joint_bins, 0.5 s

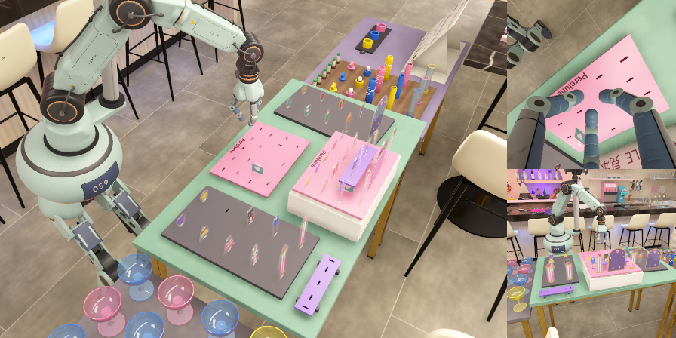R joints -47 27 91 -10 55 25, 348 385 104, 1 -1 -100, 88 47 0, 24, tips 0 -20 146, 17 10 147, -17 10 146. Torso joints 190. Base. Camera 1061 -569 1019, -42 58 -69, 80 59 1

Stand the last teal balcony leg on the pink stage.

112 134 130 127 122 216 43 128 128 128 128 128 128 128 128 128 128 128 128 128
